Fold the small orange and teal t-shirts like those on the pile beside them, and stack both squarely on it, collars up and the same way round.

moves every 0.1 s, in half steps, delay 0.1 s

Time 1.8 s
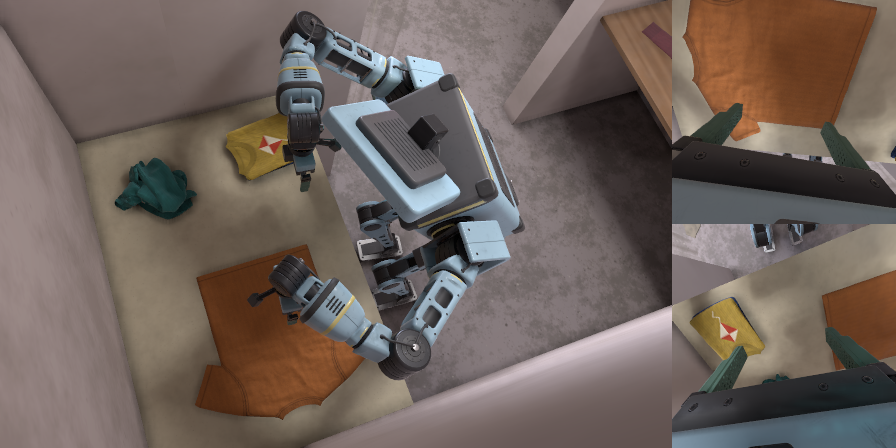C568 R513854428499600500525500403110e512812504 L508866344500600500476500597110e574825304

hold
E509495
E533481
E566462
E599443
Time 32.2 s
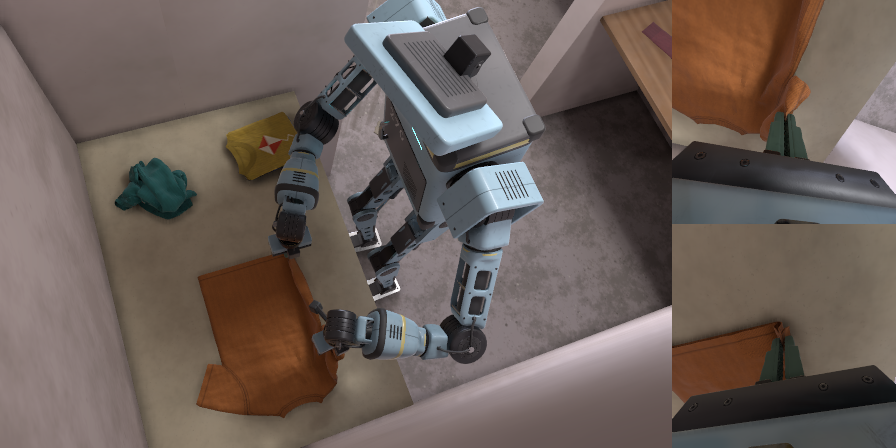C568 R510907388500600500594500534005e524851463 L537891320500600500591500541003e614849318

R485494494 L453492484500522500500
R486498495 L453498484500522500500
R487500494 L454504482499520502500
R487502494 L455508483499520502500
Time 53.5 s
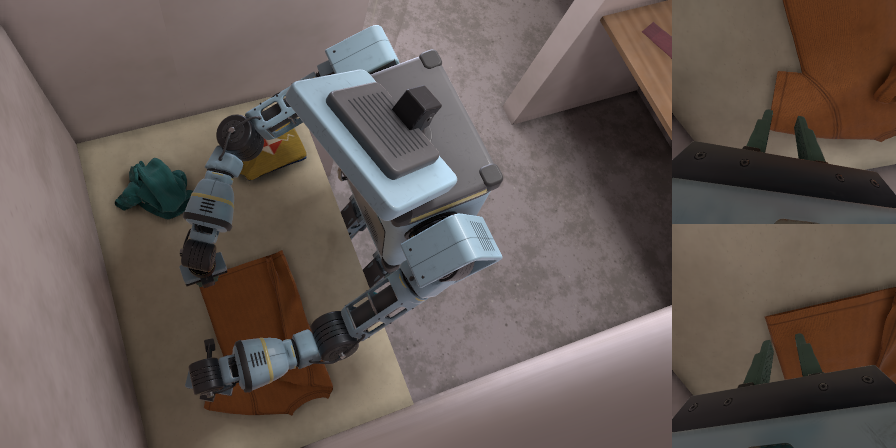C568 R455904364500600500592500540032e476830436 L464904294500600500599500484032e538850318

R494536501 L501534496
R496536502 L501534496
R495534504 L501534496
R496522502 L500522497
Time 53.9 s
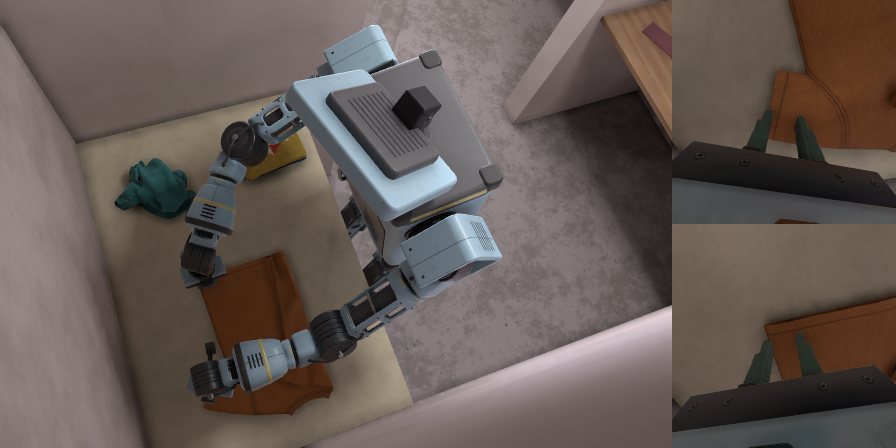C568 R454913365500600500592500540032e479834433 L464913293501600500599499485032e536849319

hold
hold
L500500500500498500500
hold
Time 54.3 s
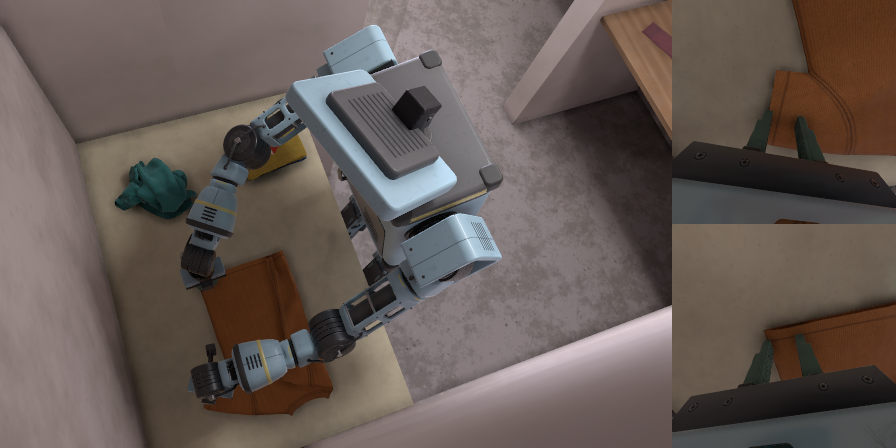C568 R453915365500600500592500540032e480835433 L464915293500600500599500485032e536849319

hold
hold
R500502500 L500502500
R500506500 L500504500
R500508500 L500506500
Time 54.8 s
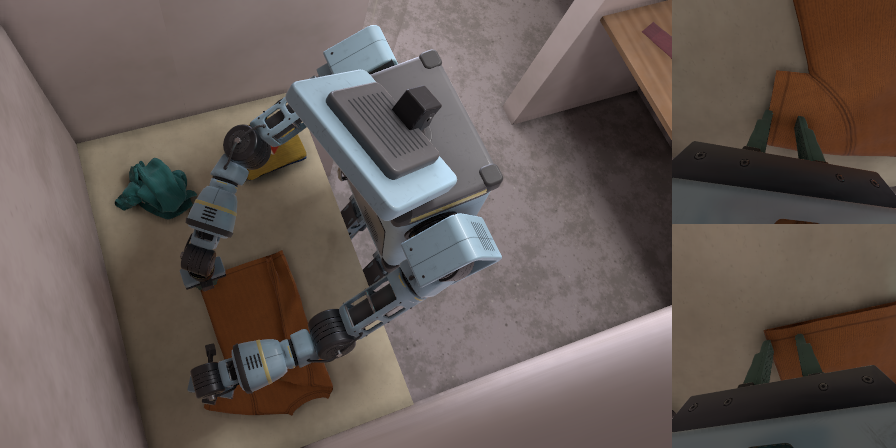C568 R453915365500600500592500540032e480835433 L464915293501600500599499486032e536848319

R500506500 L500506500
R500506500 L500508500
R500508500
R500508500
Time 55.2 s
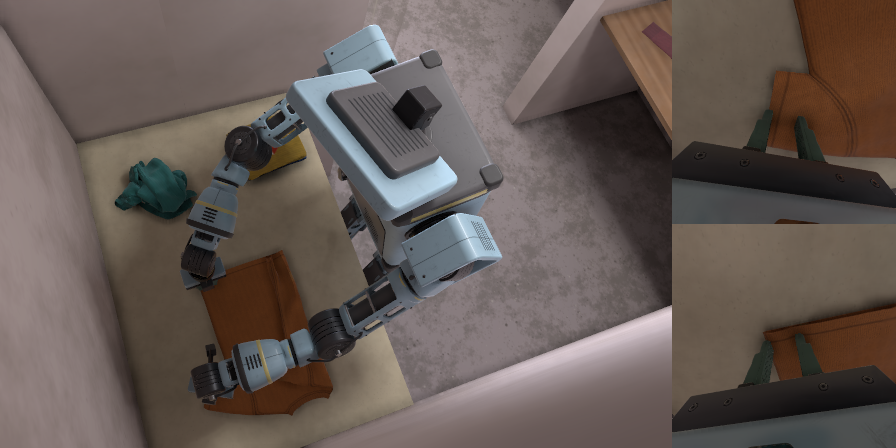C568 R453916365500600500592500540032e481835432 L464916293500600500599500486032e536848319

R500508500500500500492 L501508498500500500492
R504508501 L504508498
R506508502500502500490 L508508499501500498493
R505508504 L511508498
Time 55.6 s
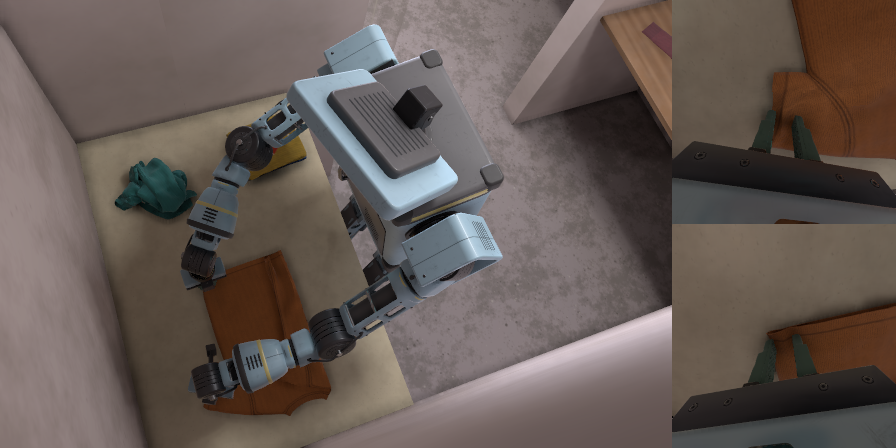C568 R454916365500600500592500540018e480835433 L464916293500600500599500486018e536849319

R505506504500500500495 L510508497498500499494
R506506505 L510508497
R506506505500500500496 L511508498501500498496
R508506503 L511508498
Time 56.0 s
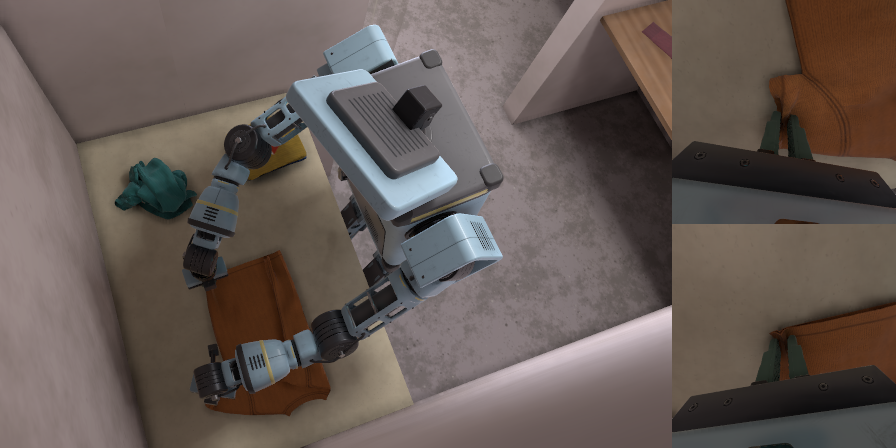C568 R455916366500600500592500540012e480836434 L465916292499600499599501485012e538850319

R508506503500500500495 L511506498500500497495
R508506503 L511508498
R508506503 L511508498
R505506504
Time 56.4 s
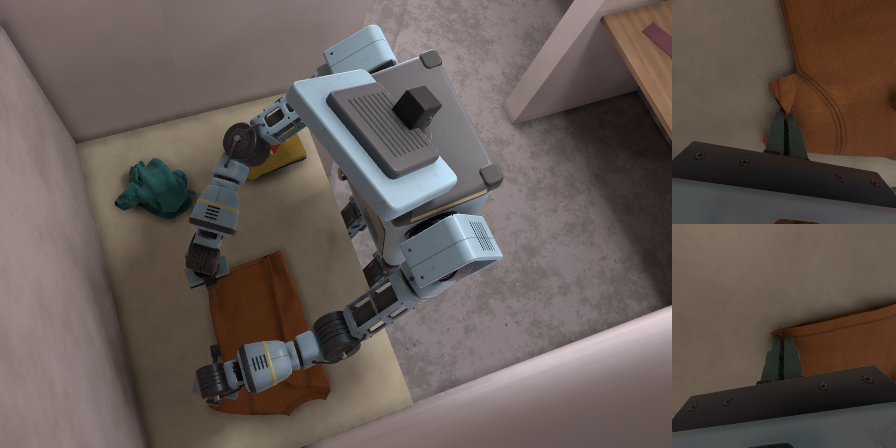C568 R456916366500600499592500540003e479836436 L467916292500600499599500485003e540852318

hold
hold
R502508501
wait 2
R503498502499500504500 L506490502499492504500
R505488504498500509500 L509474502498484509500
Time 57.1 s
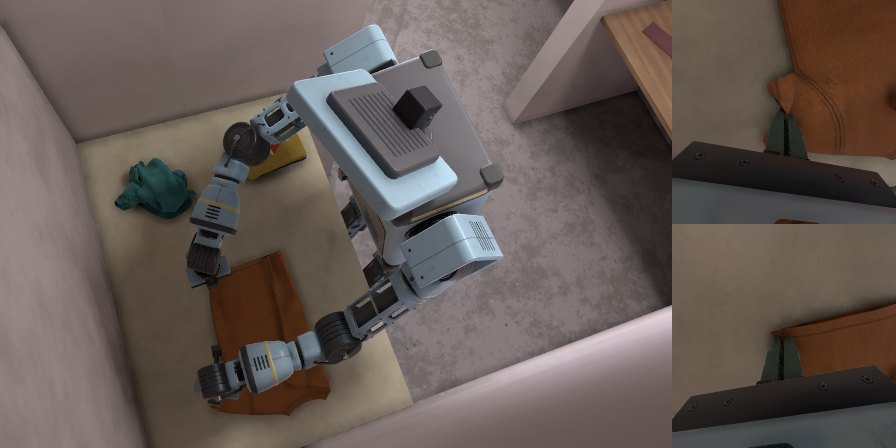C568 R457916366500600499592500539003e479836436 L468916292500600499599500485003e540852318

R505480504496500512500 L510462503496480512500
R505478504496500512500 L514460505496480512500
R508482503496500512500 L520466510497482510500
R508484503496500512500 L523468510499482512500
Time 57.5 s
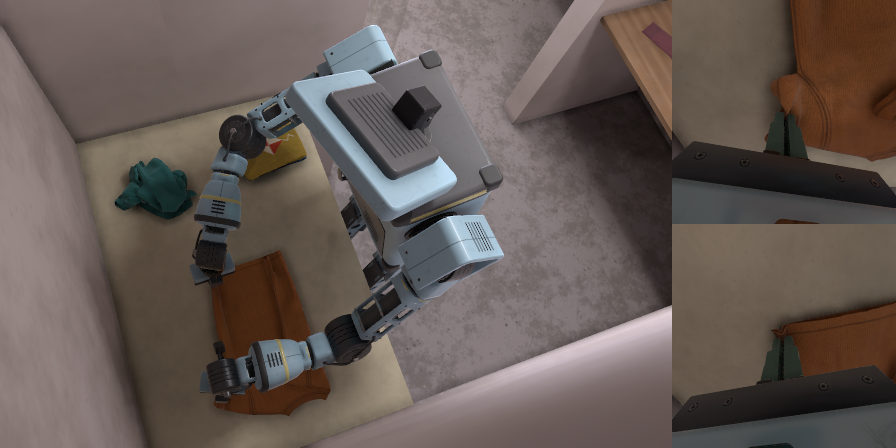C568 R458912367491600496591510539003e475835442 L471907293491600496600509500003e550861319

R511486506496500512500 L529468512499482512500
R514486505494500511500 L532470514499482512500
R515488507494500511500 L535474517497482513500
R515490507496500509500 L538478516497482513500
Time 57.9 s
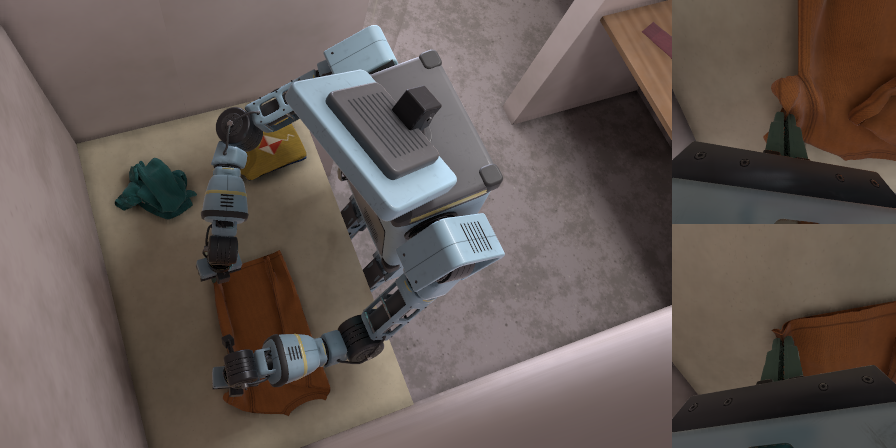C568 R460909368482598492590520539003e473834447 L477900296482598493597519513003e560868321

R517492508497500510500 L542482517499482512500
R517492508496500512500 L544486518500482513500
R518496509496500512500 L545490520500482513500e550530533
R518498509494500511500 L546494522500482513500
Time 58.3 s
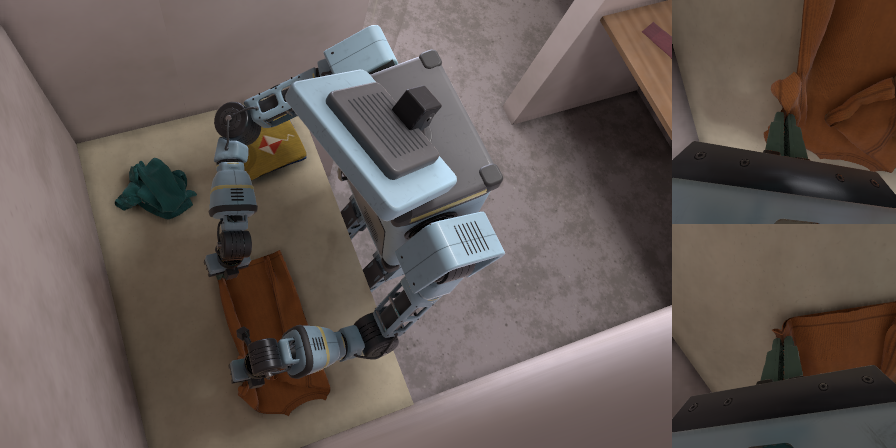C568 R464906369474596489588528538003e473834450 L486896300474596489592529526003e571874326

R518498509494500511500 L546498522500482513500
R517498508496500512500 L545500520500484513500
R517502508496500512500e500500507 L545504520502484514500
R517504508496500512500 L545508520502484514500
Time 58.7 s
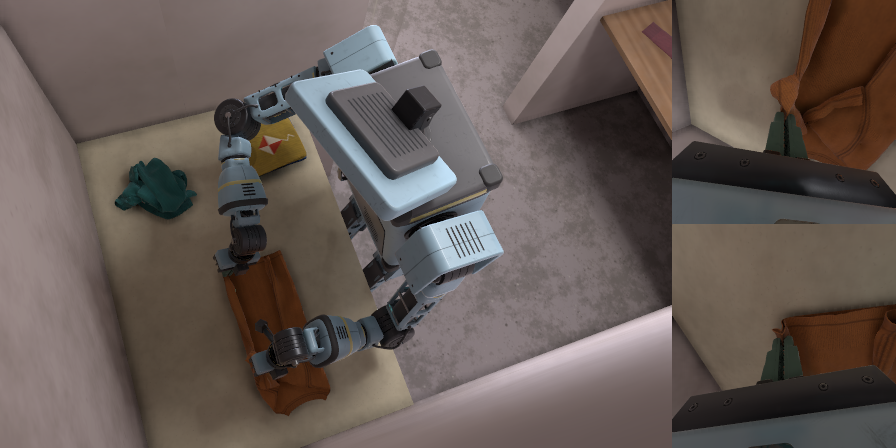C568 R467906371467593486586536537003e472835453 L495895304467593486586536537003e580878332

R517504508496500512500 L544512518502484514500
R520508507494500511500 L541518519502482514500
R515510507493500512500 L538524519502482517500
R512512507495500514500 L538528516504482518500e565502560
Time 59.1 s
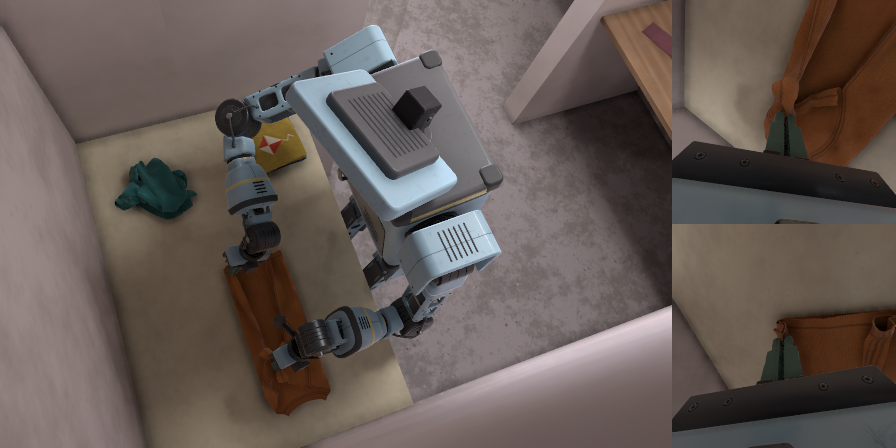C568 R471907373459589482582545535003e473836454 L505898308459589482576544548003e594881341

R515516507495500514500 L536534515504482518500
R514516505495500514500 L532536514502482517500
R508512503496500509500 L521524509502488511500
R503504500 L508508503
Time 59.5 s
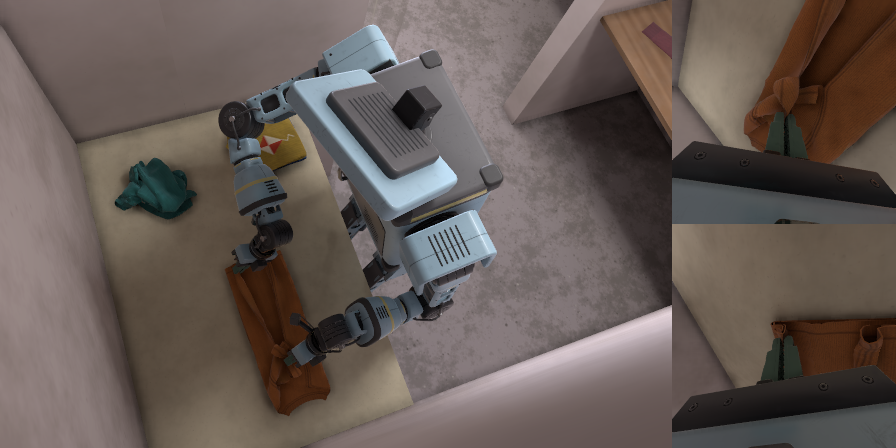C568 R474910374450583478577555533003e475841455 L513905312450583478561553559003e609880355

hold
hold
hold
hold
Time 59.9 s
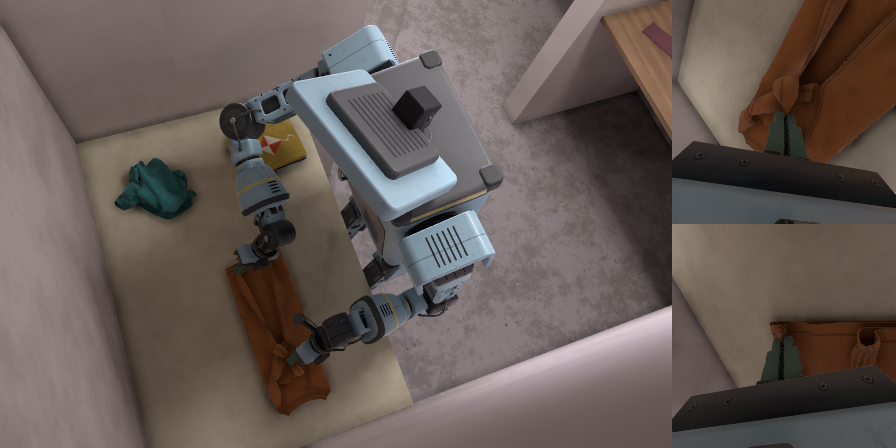C568 R474910374449583477576556532003e475841455 L514906312449583477560553560003e610880355

hold
R498504499499500504500 L505512504503494502500
R498508499497500508500 L511522506507486508500
R502508501496500509500 L512522507507482510500
R502504501496500509500 L511516506507484510500
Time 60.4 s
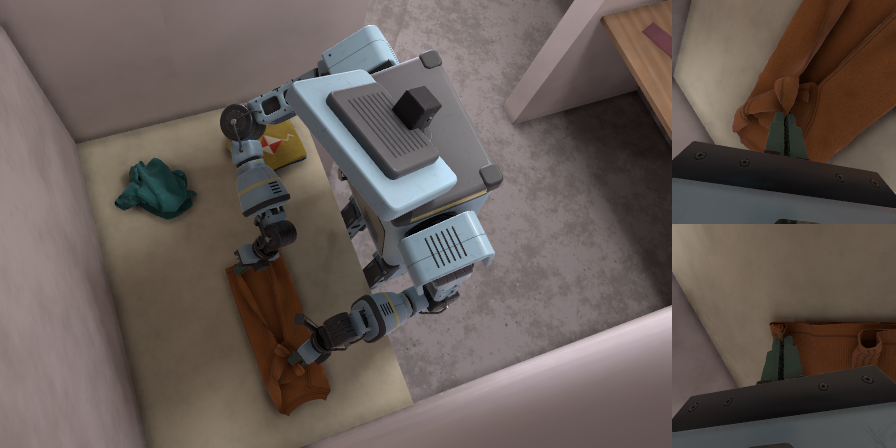C568 R474911374446581476574559532003e476842455 L515908312447582477554553565003e612879360

R500504500497500508500 L508512506507484510500
R500502500497500508510 L508508503507486510510
R502500501498500506509 L506502502505492506508
R502498501499500502518 L504498501502496501511
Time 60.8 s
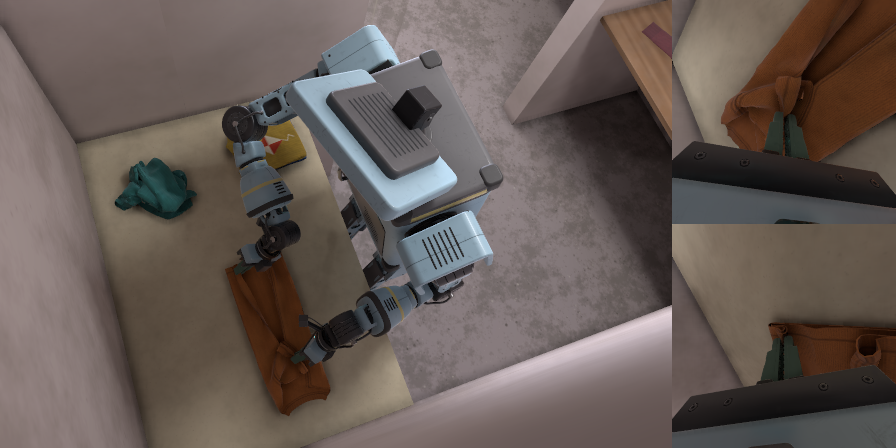C568 R474912374442577474571564530012e477843455 L517911313444579475543553573013e614878365

R504494501 L504494501
R504492501501500498509 L504492501500500500506
R509490502504500491500 L506488502499504494500
R512486504508500483500 L506484502498508489500
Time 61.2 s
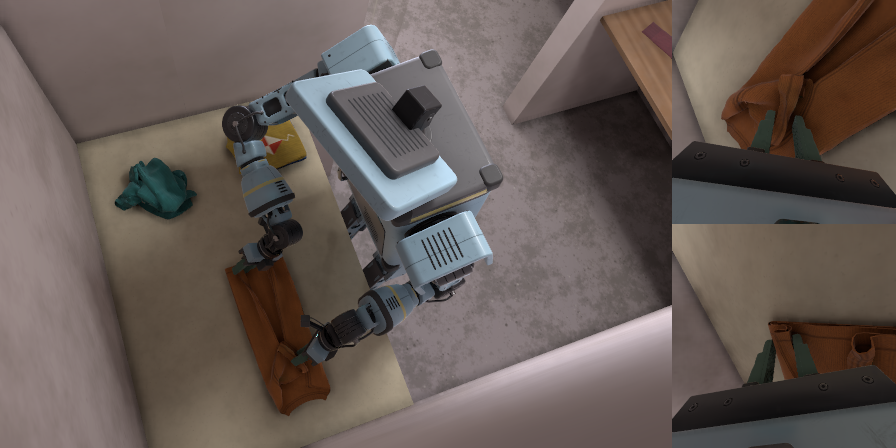C568 R475911374442578474572563530025e476843455 L518909314445579475542553574026e614878365

R514478505509500479500 L506478502500510487500e488506483
R518472503509500479503 L509472502500510487503
R519466505509500479500e484474498 L509464502500510487500
R521460506510500480500 L508460503500510487500
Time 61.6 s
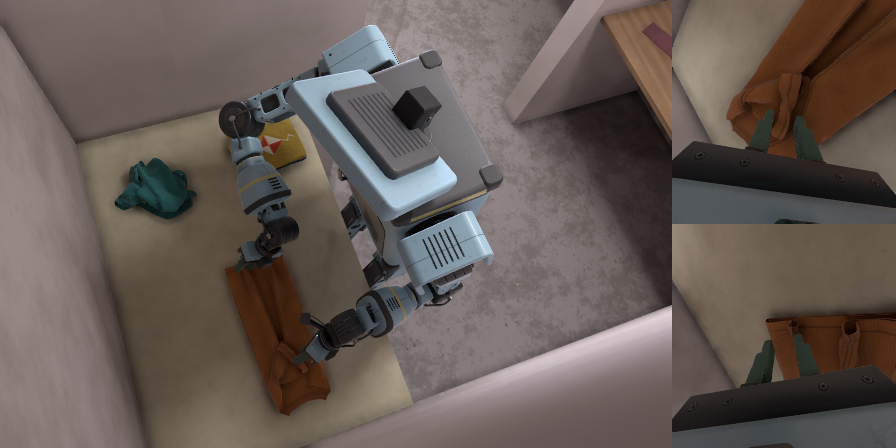C568 R479905375455587480580549534028e473838455 L520904314451584478552549570029e612879360

R522454507510500480500 L508454503498510486500
R524454505509500479500 L508454503500508487500
R514472505 L506470502499506492500
R503492502502500497500 L503490500500502497500
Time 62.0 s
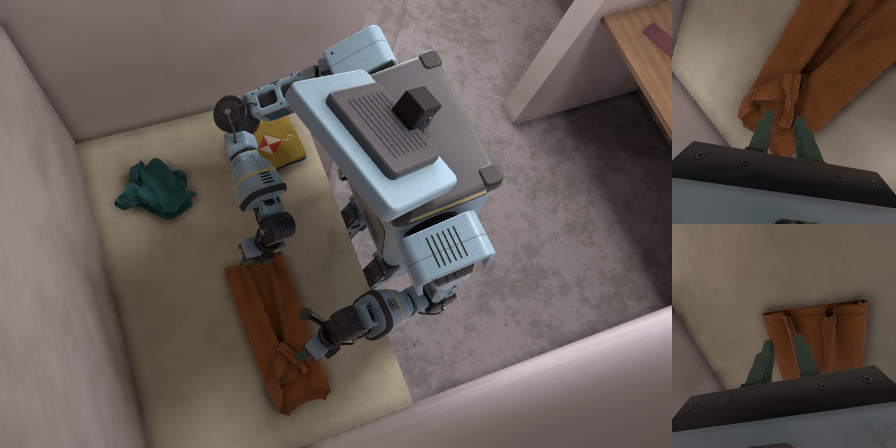C568 R483897376467593485586536537028e471834455 L521895315457588480561544566029e608880355

R502500501 L500500500
hold
hold
hold
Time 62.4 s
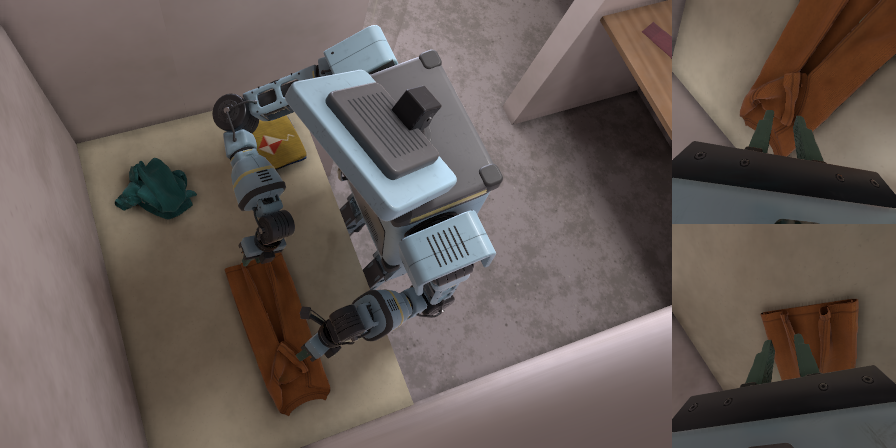C568 R484896377469594486586534537028e471834455 L521894315458588481562544565029e607881354

B496500501
B485499502
B470498504
B457497506
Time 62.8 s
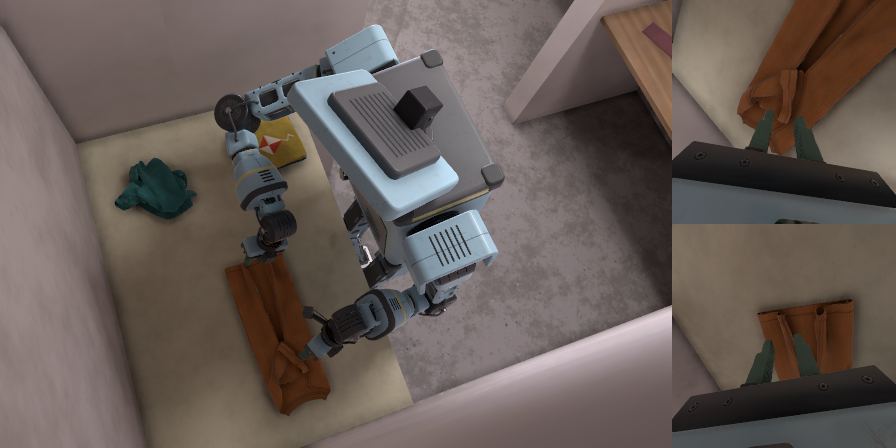C568 R488896379469594486586534538028e477834457 L527894317458589481562543566029e613881357

B447496507
B444495507
R500500500 B446496507
B453497506
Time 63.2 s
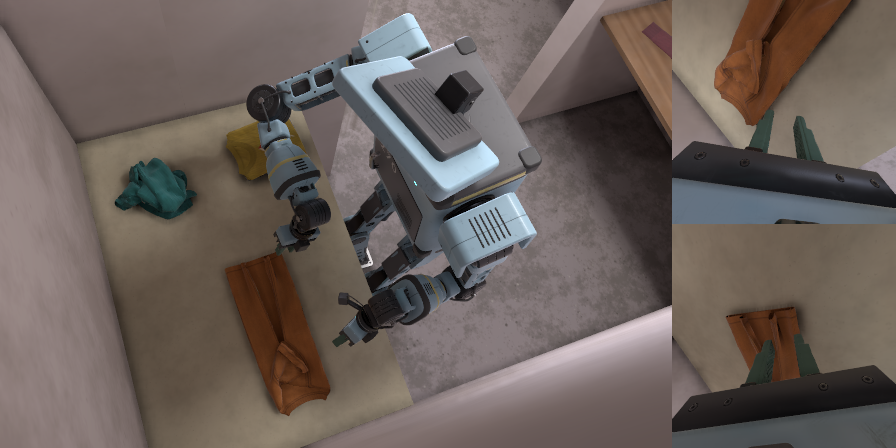C568 R512895388469594485585534539028e497834466 L551894327458588479560544567029e635881369

B465497505
B480498503
hold
hold
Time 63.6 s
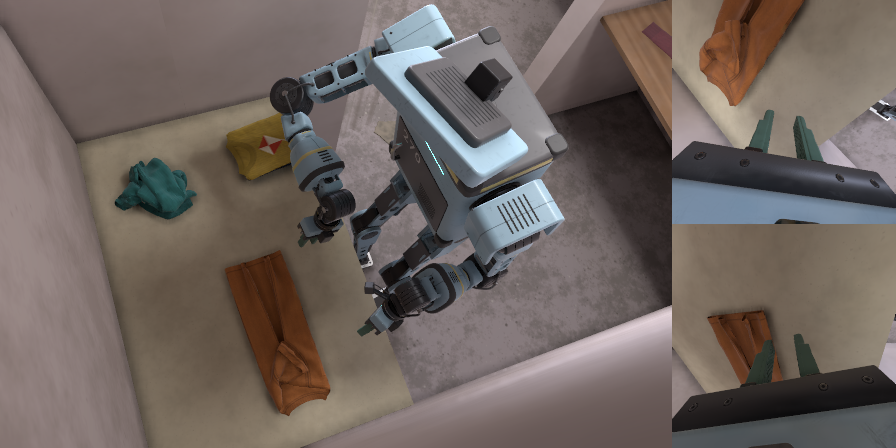C568 R522895392469594485585535540028e506834470 L562894332458588479559544568029e645881374

hold
hold
hold
hold
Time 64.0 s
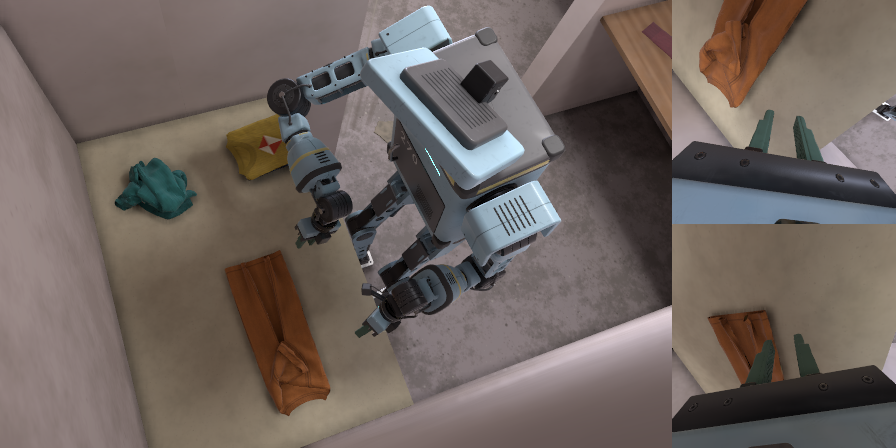C568 R520896392469594485585534540028e505834469 L561894331458588479559544568029e645881374

hold
R479504491502500494512 L475506480502506491512
R461508484503502490523 L454512462504512485523
R452510479505502488500 L444514451504514483500
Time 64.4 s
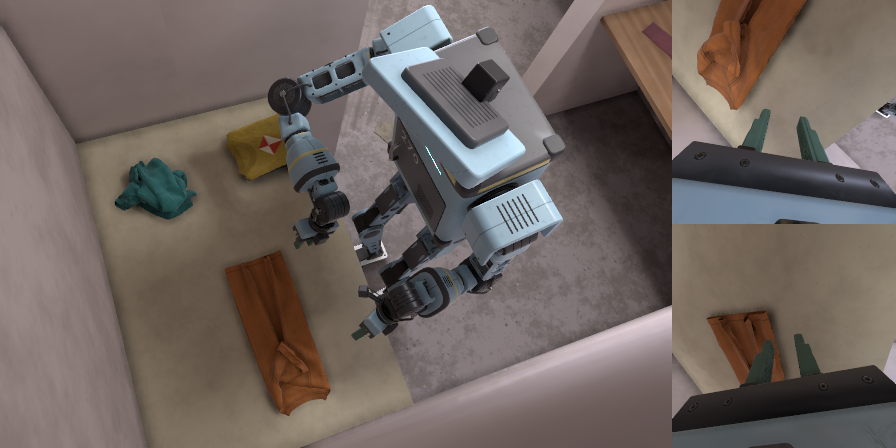C568 R516896390473595487586531540044e505833469 L556895327462591482564540565052e638881367

R455512479505502488518 L446514453505516481510
R457510480505502488500 L447512454505516481500
R457510483505500488511 L450512454506514484511e428484446
R457508480505500488500 L450512454506514484500e429478452
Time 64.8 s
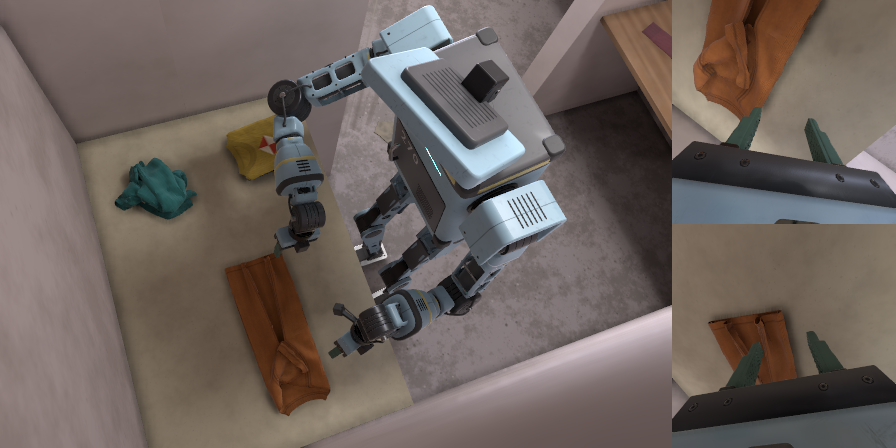C568 R507899386482598491589521540073e505832466 L544898317474596490576527559073e621879352

R456510482506502489511 L447512454504514483511
R455510479505502488500 L447512454504514483500
R456512482505502488510 L449514455504514483510
R456510482505502488500 L447512454504516483500
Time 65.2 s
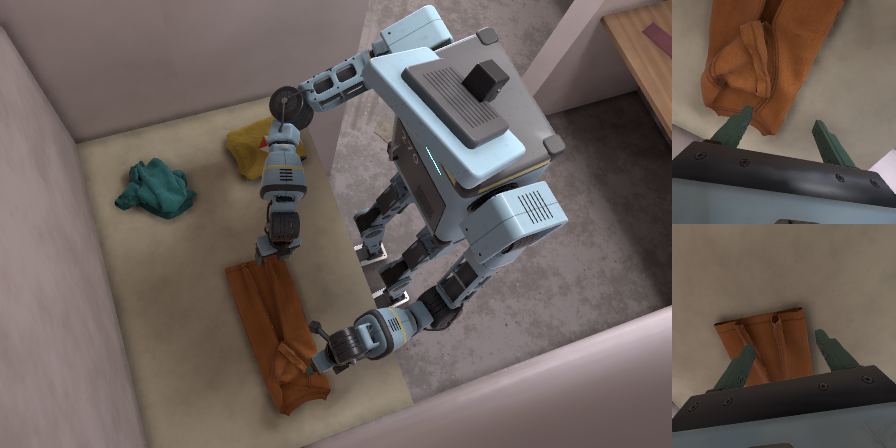C568 R497902382491599496591510540094e507831460 L532901307486599495585514550094e606872341

R457508480505502491511 L447512454506516484511
R457510480505500491500 L447512454506514484500
R458510481503500490500 L453510456503512484500
R472506490502502494500 L472506471502508491500
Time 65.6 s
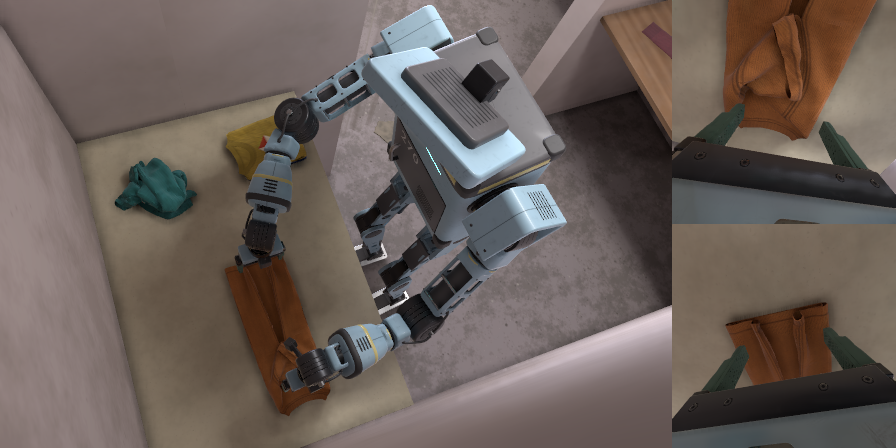C568 R488904378499600499592501540105e512830449 L521904297499600500591501541105e590859332

R491502498
R502500501500500500500
hold
hold
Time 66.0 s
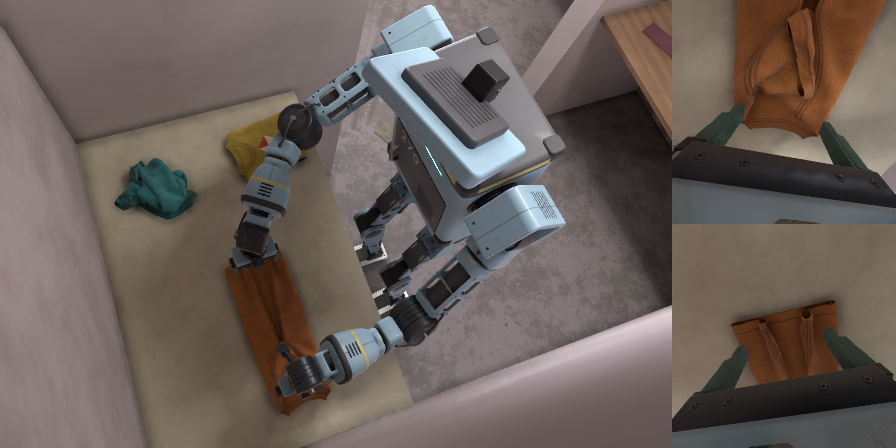C568 R487904377500600500592500539105e512830448 L520904296500600500592500539105e588857331

hold
hold
R500512500 L499512502
R500526500 L497526500
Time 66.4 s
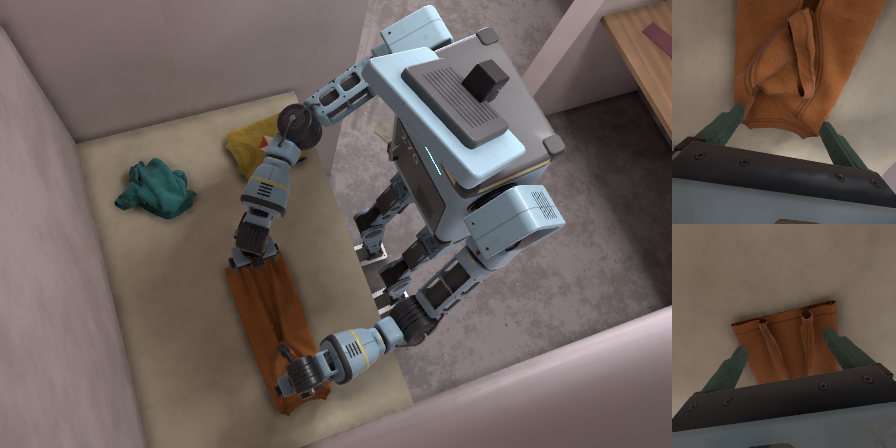C568 R487905377500600500592500539105e513831447 L520905296500600500592500539105e588857331

R500532500 L496532499498500499500
R500530500 L497530497
R500530500 L497528500
R500530500 L497528500
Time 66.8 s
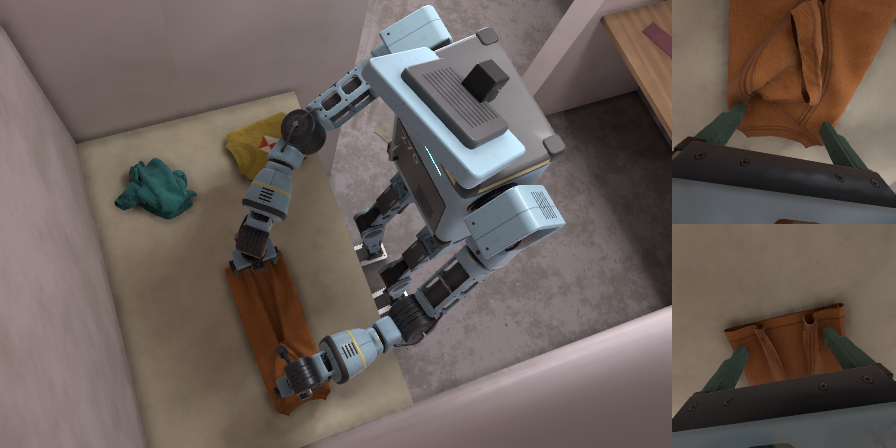C568 R487911377500600500592500539105e515833446 L519911296500600500592500539105e587857332

R500518500 L497516500
L498506499
hold
hold
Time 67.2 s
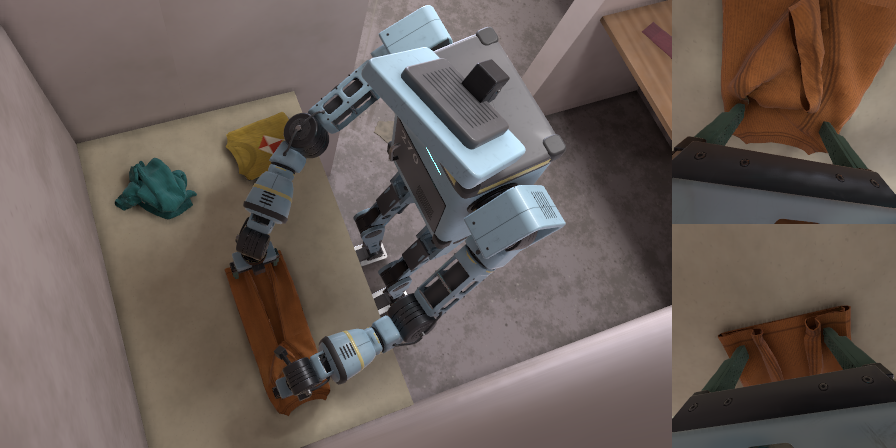C568 R487914377500600500592500539105e517834444 L519914296500600500592500539105e587857332

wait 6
R500502500 L500502500
R500504500 L500504500
R500506500 L500506500
R500506500
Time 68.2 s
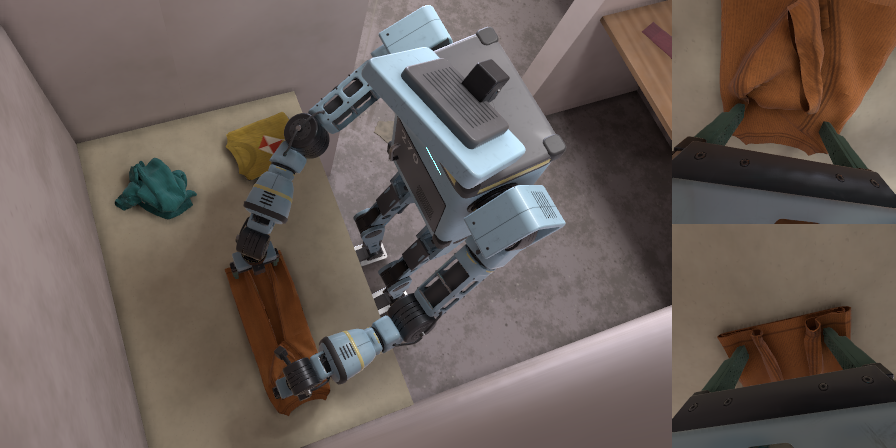C568 R487915377500600500592500539105e517835444 L519915296500600500592500539105e587857332

L502504501
R500504500
R500504503502498501500 L507502504500498500500
R499504504502494501500 L515502510500494500500
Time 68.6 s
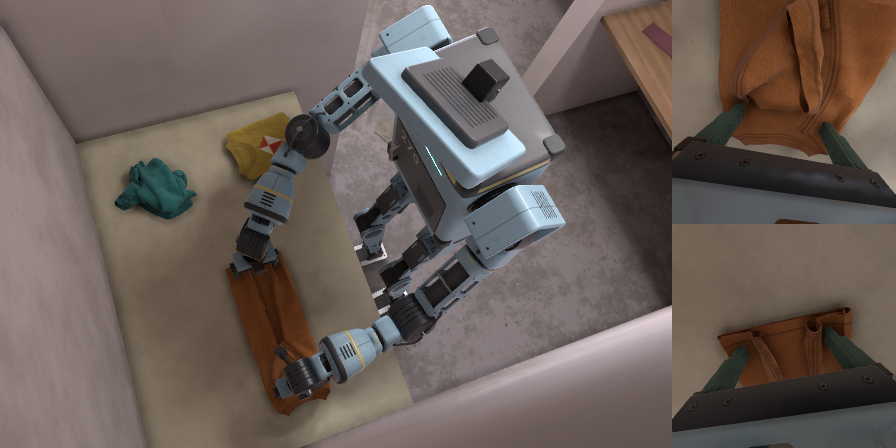C568 R487916377500600500592500540105e518835443 L519915296500600499592501540105e588858332

R496504507502490501500 L523504519501490498500
R493502512502488501500 L532502527501486498500
R490502515502484501500 L541502539500484500500
R489502517503478503500 L547504547500480500500
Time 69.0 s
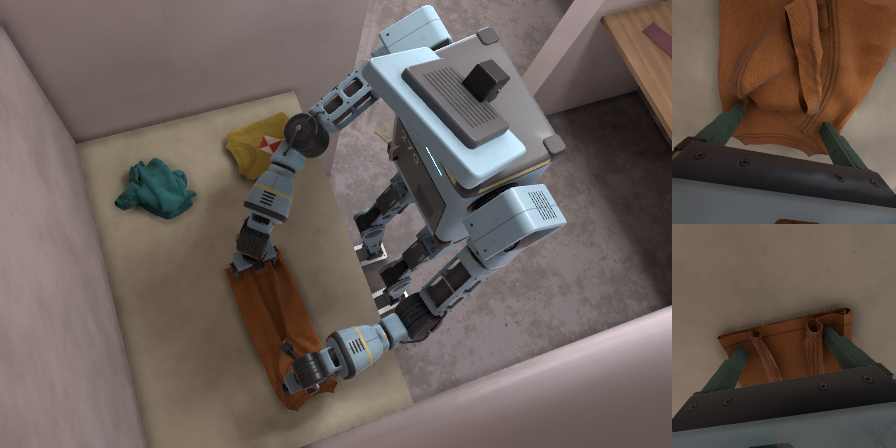C568 R486916379499600501589500547105e517835444 L524915300500600499588501547105e592862334

R485502519505474504500 L551504558501476498500
R481502520505472504500 L553502564501472498500
R476502519505472504500 L554502570501470498500
R475502518505470507500 L551504576501470498500
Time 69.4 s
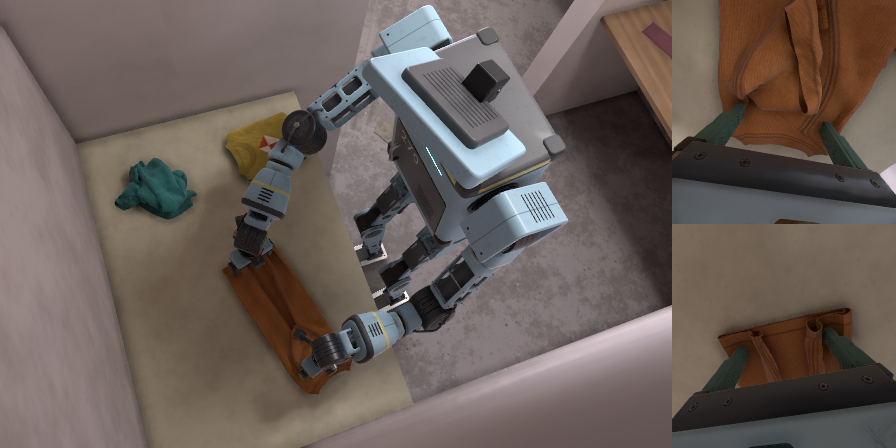C568 R482916383497600504576500565105e515835447 L537915315499600500576501565105e607874346

R474502515505468507500 L546504579501470498500
R474502515505470507500 L542504581501470498500
R473502514505470507500 L539504581501470498500
R474502510504472508500 L532504578501472498500
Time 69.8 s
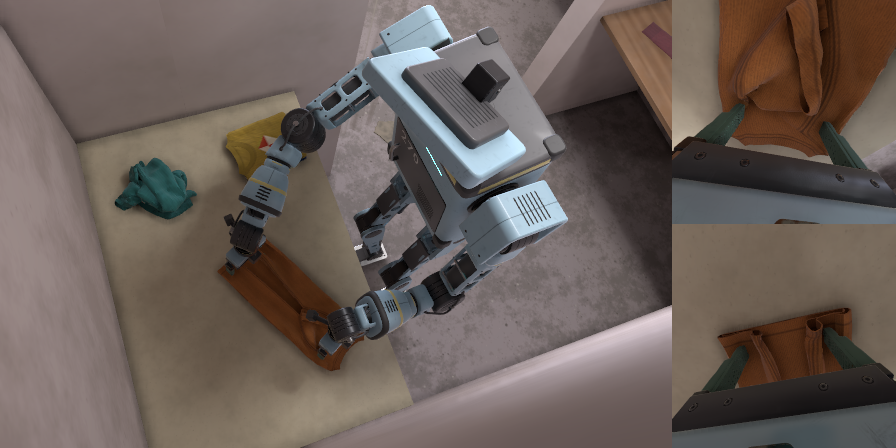C568 R478916386492600506562500579105e515834447 L545915330499600499562501579105e614878356

R476502507504474508500 L527504571501474498500
R481500505504478508500 L520504561501478498500
R487502503 L512504536501488498500
hold
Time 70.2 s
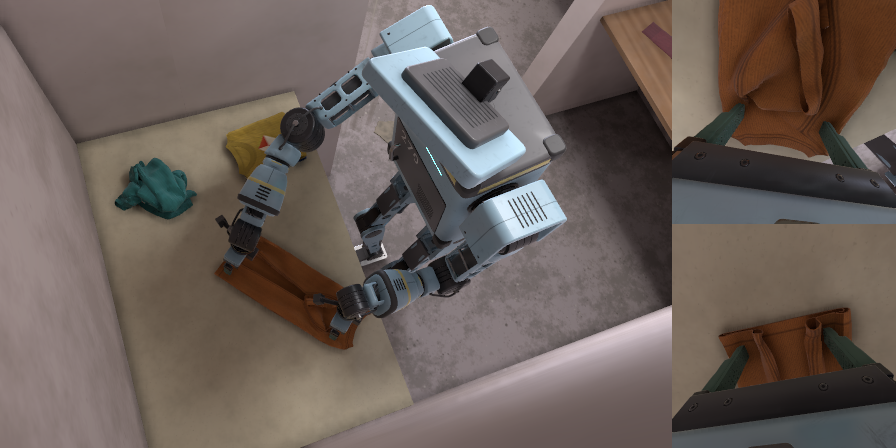C568 R474915387487599507547500588105e514833447 L550915344499600499547501588105e620881369

R497502500500498500500
hold
hold
hold
R500502500
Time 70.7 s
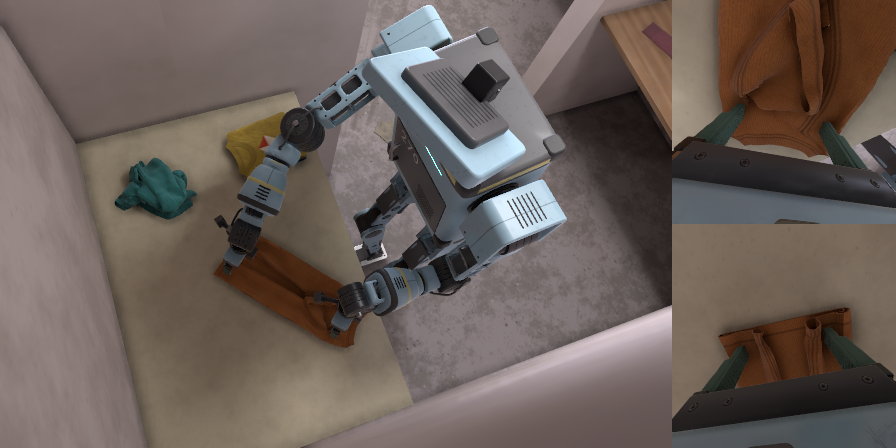C568 R474915387487599507546500589105e514833447 L550915344499600500547501588105e620881370

R499502502 L501504506501498498500
R493502502500494503500 L505504519501492498500
R489502501502488504500 L509504536501488498500
R486502501501484506500 L512504549501484498500
R486502501501482506500 L512502554501482498500
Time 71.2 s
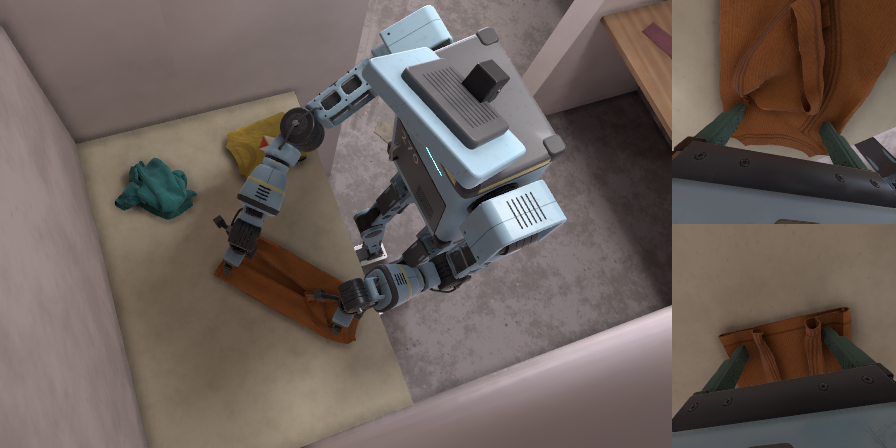C568 R472915387485599507541500591105e514833447 L551915349500600500541500591105e621881375

R484502500502480507500 L512504561501480498500
R483502499502478507500 L510504563501478498500
R498500499500500500500 L498500499500500500500
hold
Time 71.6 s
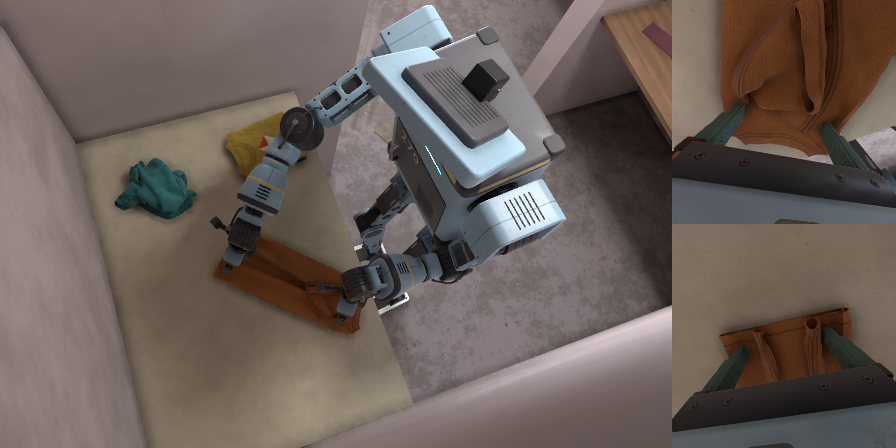C568 R471915387483598506535500594105e514833448 L552915353500600499535501594105e623881378

R500502500 L499500502
hold
hold
Le502500494
Le511502465
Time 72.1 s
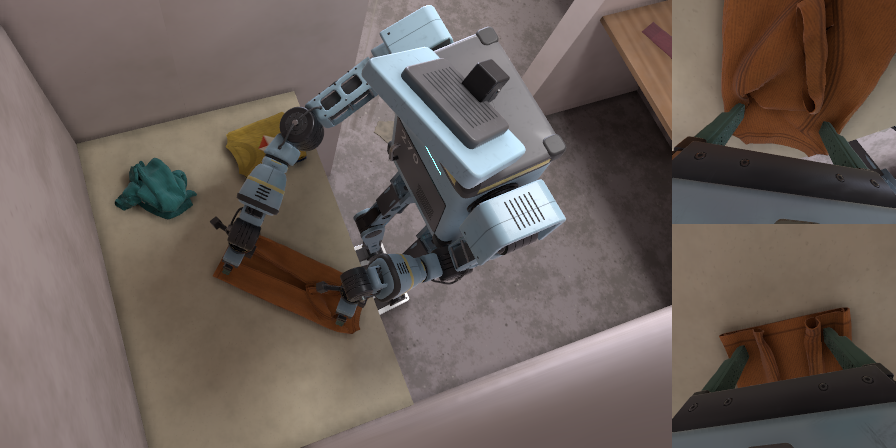C568 R471915387483598506535500594105e514833448 L552914353500600499534501594105e623881377

Le518502434
Le518500422
Le515496419
Le511490418
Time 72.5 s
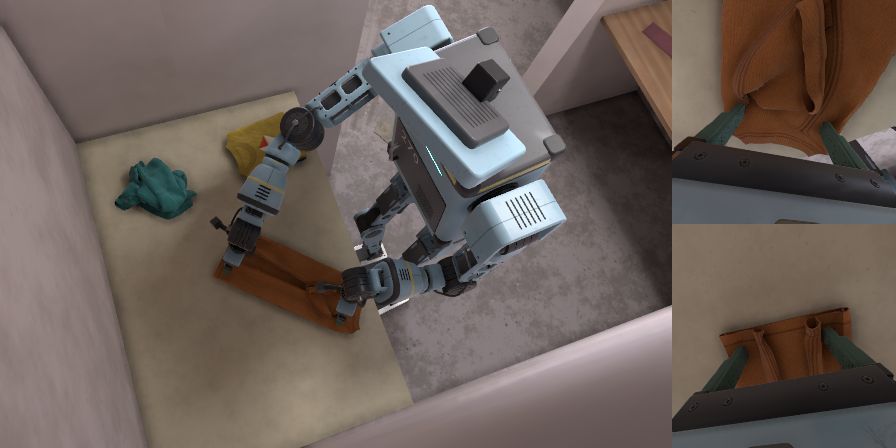C568 R471915387483598507535500594105e514833448 L552914353500600498534502594105e626881362

L498500499e508486418
Le504480420
Le501476423
Le498472423
